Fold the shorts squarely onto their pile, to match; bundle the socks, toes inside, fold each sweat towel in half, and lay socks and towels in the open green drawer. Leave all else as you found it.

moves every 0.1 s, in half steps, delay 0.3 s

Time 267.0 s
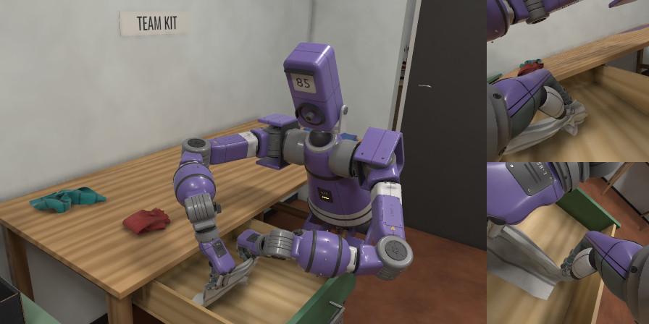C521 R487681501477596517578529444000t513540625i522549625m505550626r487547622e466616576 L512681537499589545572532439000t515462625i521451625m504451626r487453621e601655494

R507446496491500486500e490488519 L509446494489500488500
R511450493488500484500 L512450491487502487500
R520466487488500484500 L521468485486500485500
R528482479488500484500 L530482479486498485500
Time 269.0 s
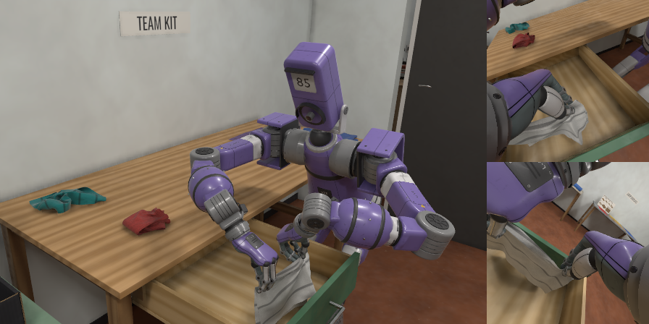C521 R520666477511599491580486442000t513539625i522548625m505550626r487547622e475620564 L545666512530594518577487438000t516462624i521450625m504451626r487453621e620632485

hold
hold
hold
hold
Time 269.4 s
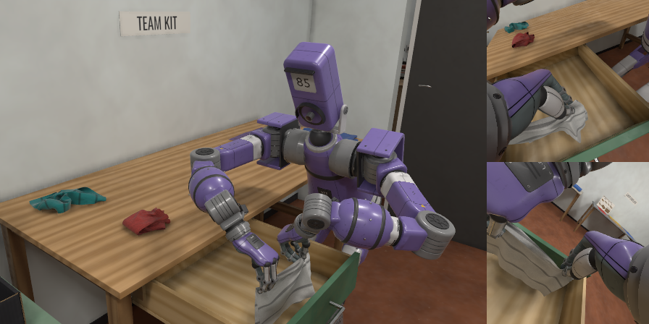C521 R520666477511599491580486442000t513539625i522548625m505550626r487547622e475620564 L545666513530594518577487438000t516462624i521450625m504451626r487453621e620632485

hold
hold
R500504500497500497500 L500506500500502498500
R499510502497500495500 L498512500501506494500
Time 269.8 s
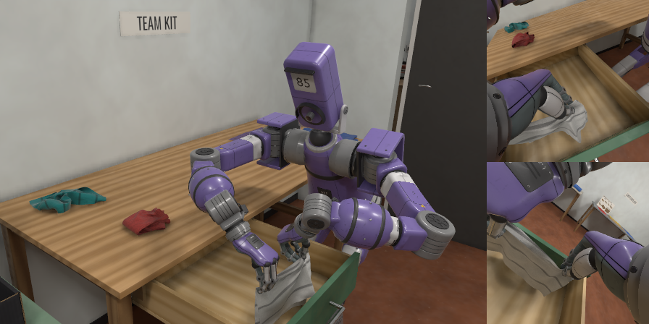C521 R520666477511599491580486442000t513539625i522548625m505550626r487547622e475620564 L545666513531594518577487438000t516462624i521450625m504451626r487453621e620632485

R497518505496502491500 L497520503502512489500
R493522506493502489500 L493522504503514487500
R488526509494500491500e486524520 L486526509502512489500
R480526513494498493500e486520520 L478524513499506494500e469504499
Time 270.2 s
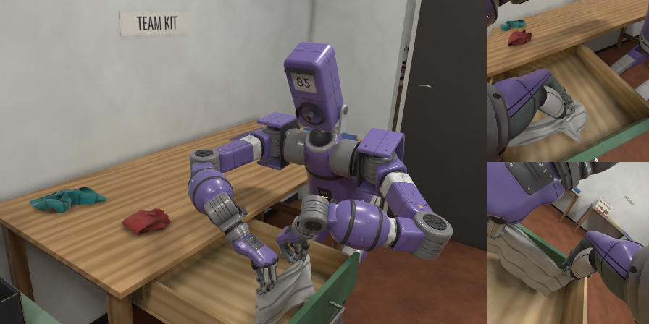C521 R520667478515598489579482442000t513539625i522548625m505550626r487547622e474623566 L545668513535592517574484435000t516462624i521450625m504451626r487453621e617633485

R475524518497500495500 L475522518497502497500
R472520521 L473520518
R472520521500500498500 L472520521498500499500
R473522518 L474520520
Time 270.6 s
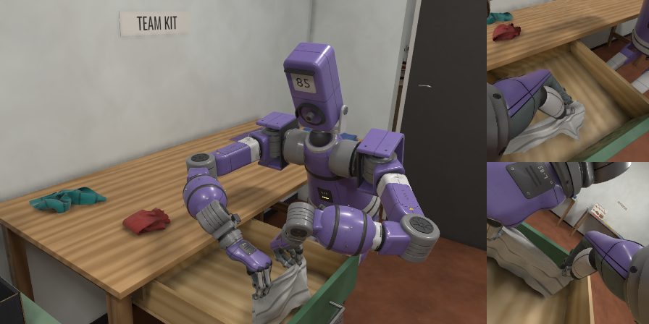C521 R516673480520597485578475443000t513539625i522548625m505550626r487547622e471627570 L542673515541590515569480430000t516462624i521450625m504451626r487453621e609635485

R473520518500500498500 L474520520498500500500
R473520518 L474520520498500500500
R474520520 L473522518498498500500
R474520520 L473520518498498500500
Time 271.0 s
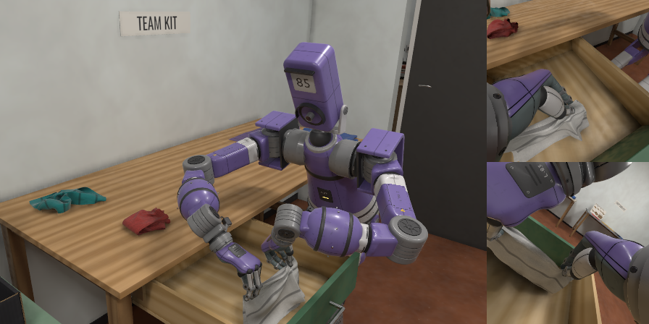C521 R510677484521597485578474443000t513539625i522548625m505550625r487547622e468631575 L536677519542590514569479431000t516462624i521450625m504451626r487453621e603637486

R479516515 L479516515
R484512512 L484510512
L491506506
R498502500
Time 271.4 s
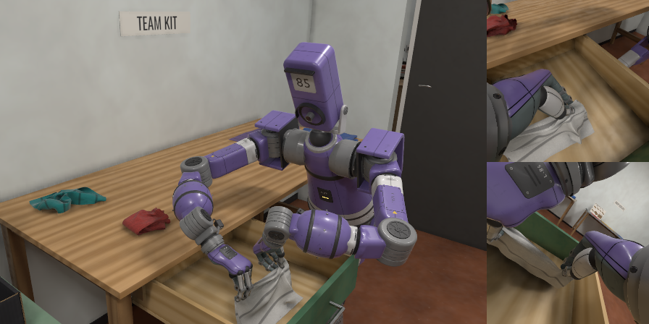C521 R505681488521596485578474443000t513539625i522548625m505550625r487547622e466634579 L531681523542590513569478431000t516462624i521450625m504451626r487453621e598639488

hold
R500500500
L500502500498500500500
R497506503500500502500 L497506503
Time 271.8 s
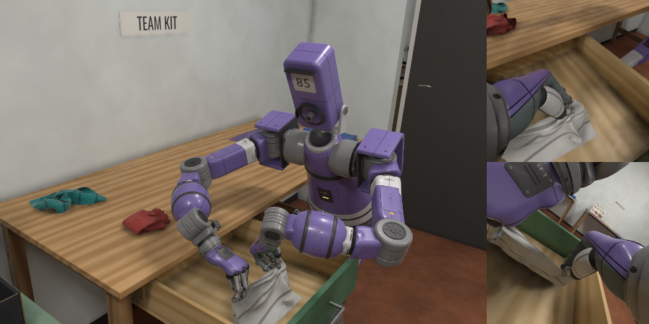C521 R504682489521597485578474443000t513539625i522548625m505550625r487547622e466634580 L530682524542590513569478431000t516462624i521450625m504451626r487453621e597640488

R493514506 L493512506496500499500
R486524509503500503500e499502502 L488522511493500497500
R482528512503500505500e497500505 L483528514491502498500
R480530513503500505500e497502505 L481530515491502498500
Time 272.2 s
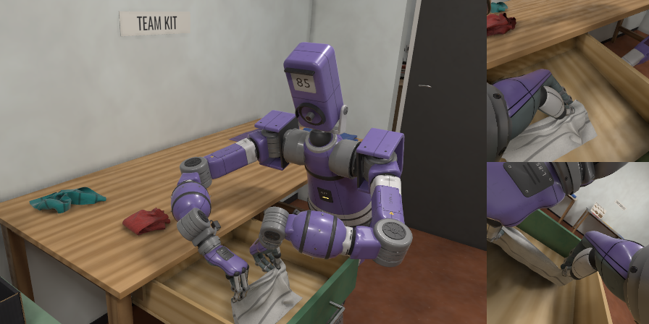C521 R504683490520597485578475443000t513539625i522548625m505550625r487547622e466635580 L529683524542590512569477432000t516462624i521450625m504451626r487453621e596640488

R481532515503500505500 L481532515491502496500
R482532512503500505500 L483532514491502496500e471502509
R482532512503500505500 L481530515491502498500
R482532512505498505500 L481530515491502498500
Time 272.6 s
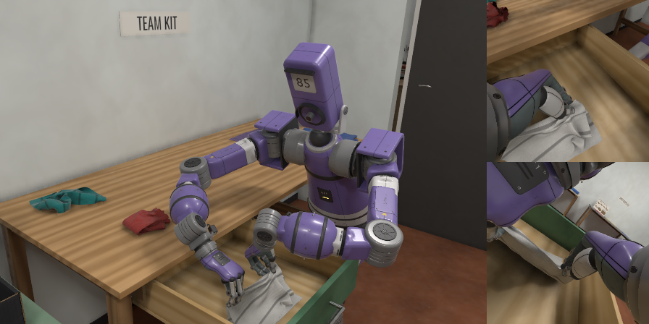C521 R500689492517598487579479442000t513539625i522548625m505550626r487547622e465635582 L525689527544590505568471433000t516462624i521450626m504451626r487453621e590642490

R481532515505500505500 L483532514491502498500
R482532512503500505500 L483530514491502498500
R482530512503500505500 L483528514491502498500
R486526511503500505500 L484524512493502497500
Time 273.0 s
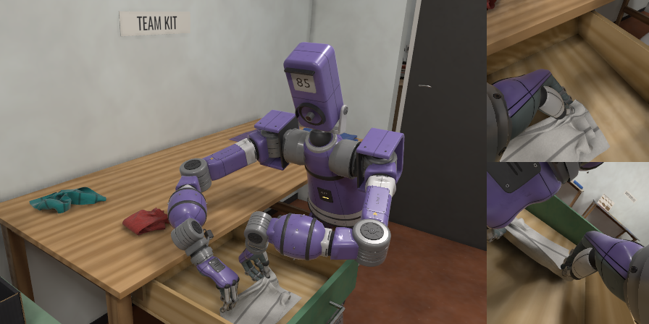C521 R495697496513599491580484442000t513539625i522548625m505550626r487547622e465637583 L521697530546589498566464434000t516462624i521450626m504451626r487453621e584643492

R489518507 L490518509496500499500
R495510503500500502500 L495510505496500499500
L498502500498500500500
hold
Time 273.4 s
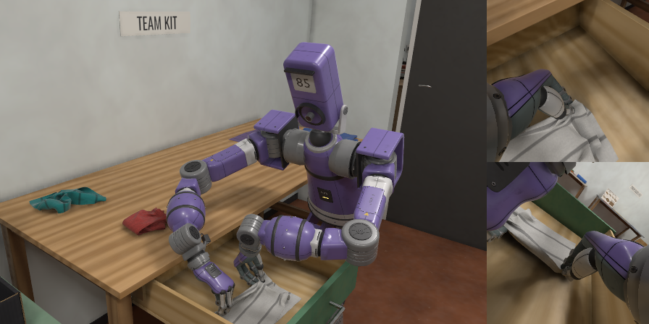C521 R492702498510599493580488441000t513539625i522548625m505550626r487547622e465639583 L519701532548588495565461435000t516462624i521450626m504451626r487453621e580645495

L500500500
hold
hold
Rt506532484i497483492m500491495r500502500 Lt503470486i498518492m500508495r500498501
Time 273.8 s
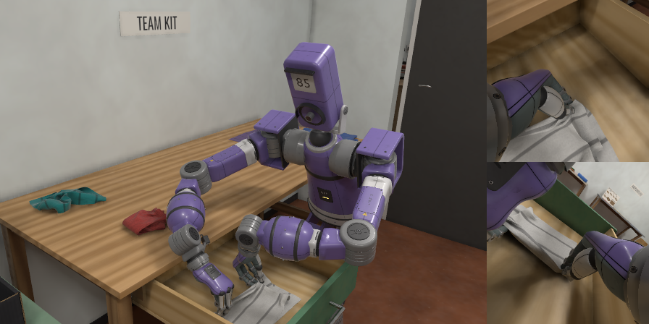C521 R492702498510599493580488441000t513539625i522548625m505550626r487547622e465639584 L518702532547588494565460435000t516462624i521450626m504451626r487453621e579645495

Rt504514493i499498498m499502498r500510501 Lt501487494i499502498m500497498r500491501
Rt502493499i499513501m500511500r500515500 Lt500507500i500488500m500484500r499479502
Rt502485500i500516500m501514500r500516500 Lt500514500i500483500m500478502r500485500
Rt503482501i499520500m501515500r501510499 Lt500517501i500482499m501483500r501493499
Rt501489501i500512500m500510500r500508500 Lt500510501i500490500m500493500r501495499
Rt500497500i500505500r500505500 Lt500503500i500497500
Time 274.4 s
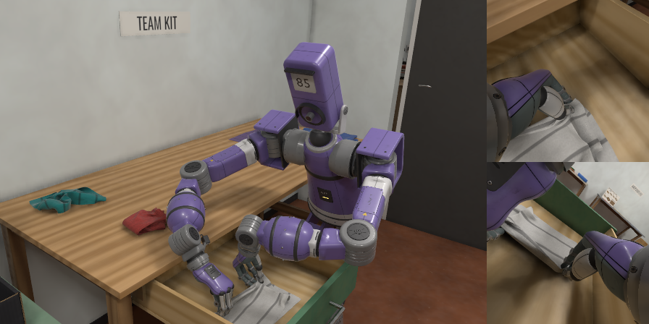C521 R492702498510599493580488441003t514538623i521555625m504557625r487559622e465639584 L518702532547588494565460435005t515462623i521444625m504442625r487439623e579645495

Rm500501500 Lm500501500
Lr500498500
hold
hold
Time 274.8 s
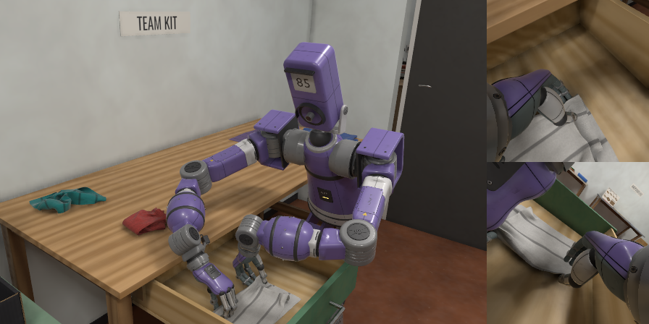C521 R492702498510599493580488441030t515524624i521570625m504569625r487569622e465639584 L518701532547588494565460435030t515476624i521430625m504430626r488432622e579645495

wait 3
R497496503 L497496503
R493488506 L493488506498500500500
R489474507 L490474509497500503500
R487462507500500502500e488472509 L490462509496500507500
R491452504503500503500 L492454510497500513500
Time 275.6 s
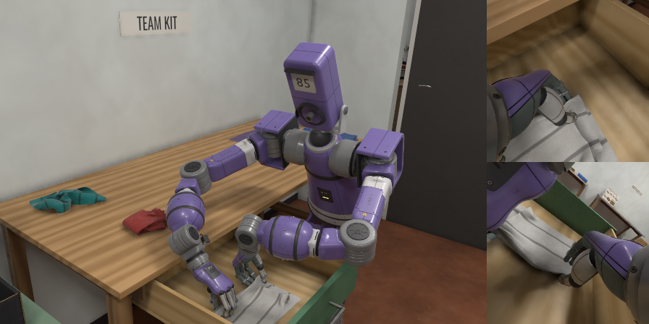C521 R492701498510599493580488442030t515524624i521569625m504569625r487569622e465639584 L518700533547588493565460435030t515475624i521431625m504431625r488430622e578644495

R496450501505500505500 L499450506496498519500
R500450498506500507500 L505450503497494523500
R501448498506500507500 L507448503498494525500e540478476
R501448496506500507500 L510450506498496525500
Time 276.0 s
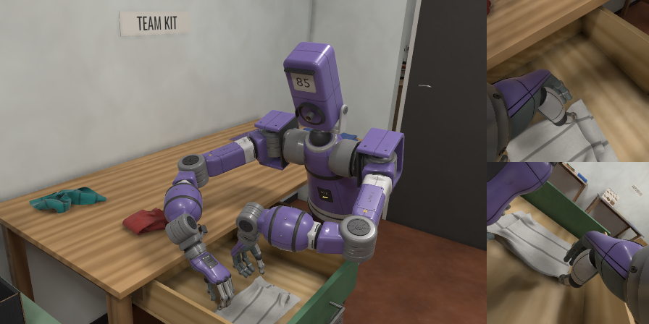C521 R490692499508600494580491441030t515524624i521569625m504569625r487569622e463632585 L516692535539591491569464437030t515475624i521431625m504431625r488430622e580641494

R501450496506498507500 L510450506498496525500
R501454494504500507500 L510456506499496521500
R501464494503500505500e502470489 L507466504498496517500
R501478496 L505478503498498511500
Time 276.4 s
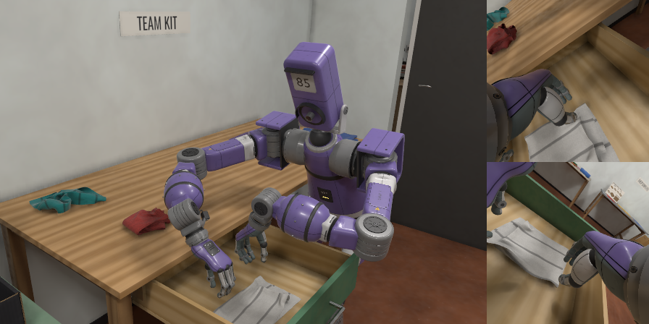C521 R490681499502600498581497441030t515524624i521569625m504569625r487569622e462626583 L517681536522597490577477440030t515475624i521431625m504431625r488430622e588637489

hold
R500498500
hold
hold
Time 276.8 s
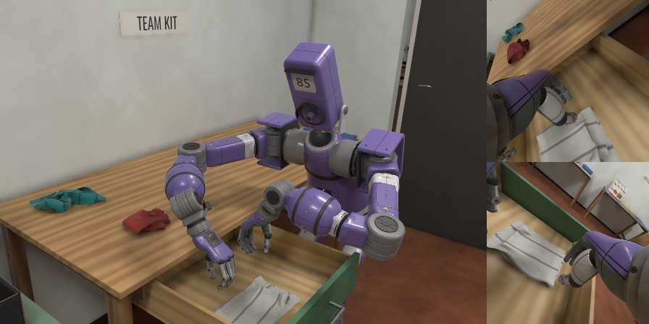C521 R490676498500600500581500441030t515524624i521569625m504569625r487569622e462622582 L518676536514599490579483442030t515475624i521431625m504431625r488430622e592636488

R497480503500504500500t500497500i500503500m500503500r500503500
R491454506500508500500
R484424512500512500500
R480410519500514500500t500499500e486452528
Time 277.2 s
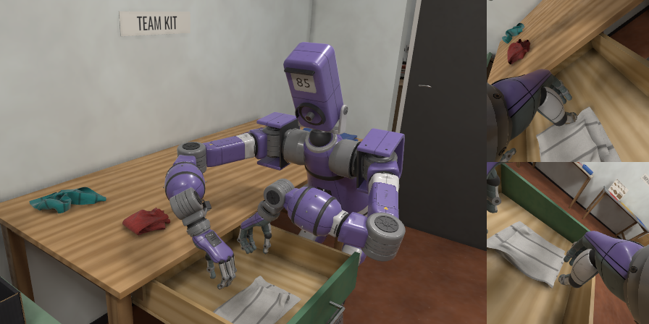C521 R490675498500600500581500441031t515524624i521570625m504570625r487570622e462621583 L518676536514598490579483442030t515475624i521431625m504431625r488430622e591636488

R473404525500516500500e486448536
R464406533502520500500e486452544
R456428541501526498500e484468553
R450450549500532498500e481476570
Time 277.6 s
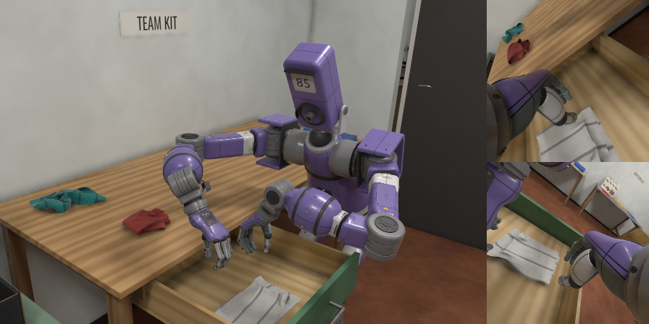C521 R484655502499600500573500432035t515522624i521572625m504572625r487572622e459612589 L518676536514598490579483442030t515475624i521431625m504431625r488430622e591636488

R441464557498534499500e482480582
R435470564498536500500
R432476571500536500500
R431478573500534500500
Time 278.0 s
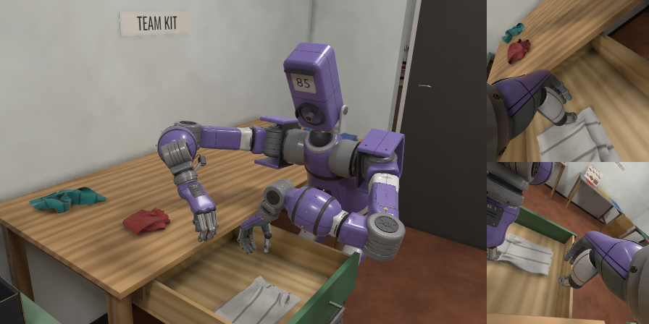C521 R475645512500600499558499419035t515522624i521572625m504572625r487572622e456606603 L518676536514598490579483442030t515475624i521431625m504431625r488430622e591636488

R427480576500532498500
R425482577500532498500
R427486574500530500500
R427488576500530500500e513502573
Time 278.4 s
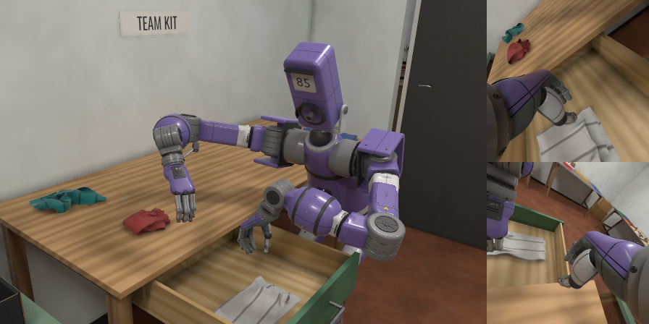C521 R458639529501600498533498406035t515522624i521572625m504572625r487572622e454606621 L518676536514598490579483442030t515475624i521431625m504431625r488430622e592636488

R427490576500530500500
R427490576500530500500
R425492577500532500500
R425496575498532500500
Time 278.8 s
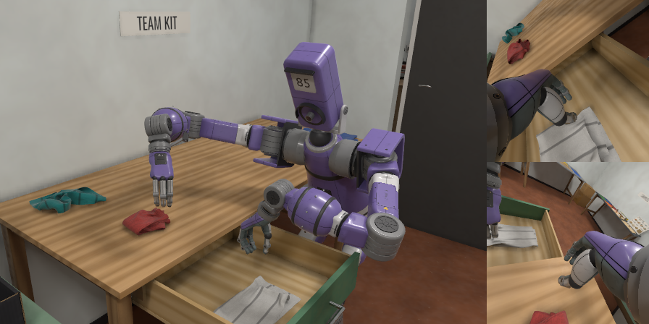C521 R445637543500600497514497401035t515522624i521572625m504572625r487572622e456607637 L518676536514598490579483442030t515475624i521431625m504431625r488430622e591636488

R423498575498534500500
R421500576498534500500
R423504573499534502500
R424508571499534502500
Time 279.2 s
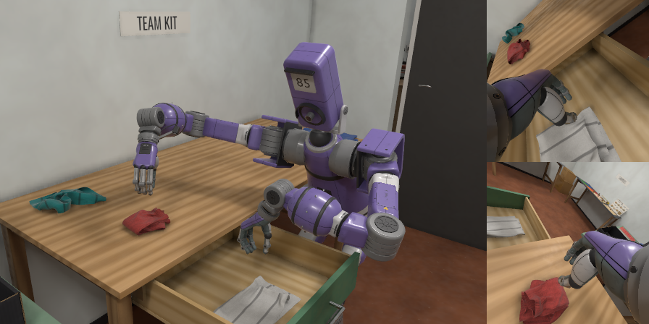C521 R429636559500600496490496401035t515522624i521572625m504572625r487572622e460610648 L518676536514598490579483442030t515475624i521431625m504431625r488430622e591636488

R424510573499536502500
R423512573499536502500
R424514571499536502500
R422518571496536501500
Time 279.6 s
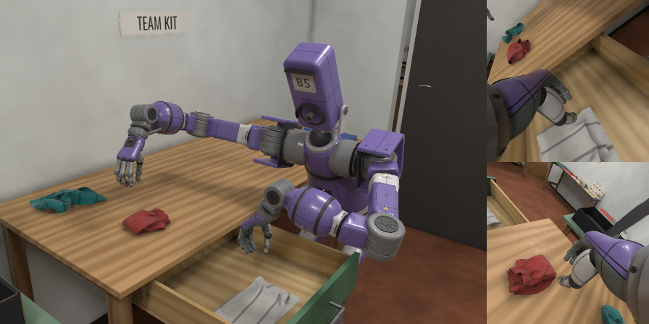C521 R413637574498600495465494406035t515522624i521572625m504572625r487572622e463613655 L518676536514598490579483442030t515475624i521431625m504431625r488430622e591636488

R426520569497534503500
R426522569499534502500
R424526569499534502500
R427528566499534502500
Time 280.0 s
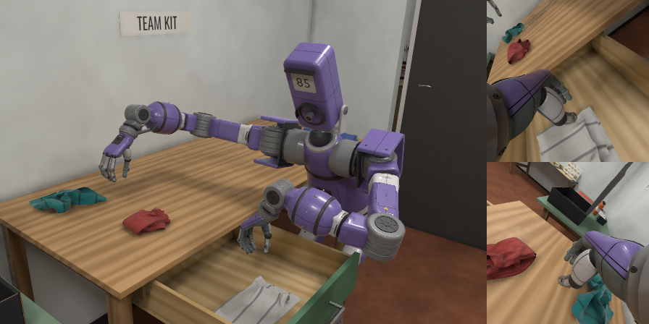C521 R396641589495600493443492418035t515522624i521572625m504572625r487572622e465614659 L518676536514598490579483442030t515475624i521431625m504431625r488430622e591636488

R440522553499528502500
R457516537499520502500
R477510518
R493504506
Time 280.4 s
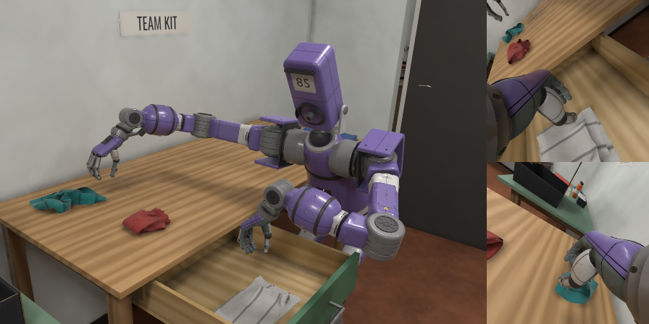C521 R380646604493600493424490435035t515522624i521572625m504572625r487572622e465614658 L518676536514598490579483442030t515475624i521431625m504431625r488430622e591636488

hold
hold
R496506499500502500500t500502500i500499500r500499500
R490516500501506498500t501509499i500496500m500498500
R484526502503508497500t500503500i500499500m499500500
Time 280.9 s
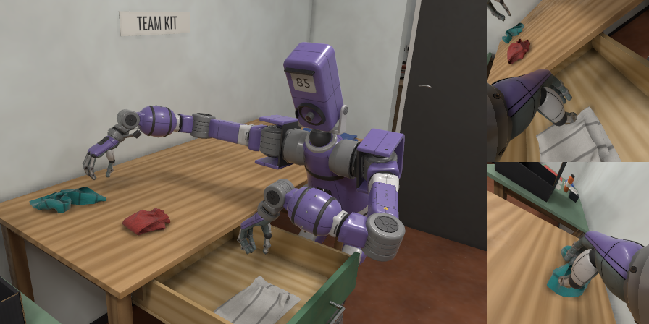C521 R379647605492599493423490437035t515522624i521572625m504572625r487572622e465615658 L518676536514598490579483442030t515475624i521431625m504431625r488430622e591636488

R482534500503508497500t500508498i500495499m500497499r500499500
R480538503503508497500t499496500i500501500m500499500
R478538503503508497500
R478536503503508497500m500501501
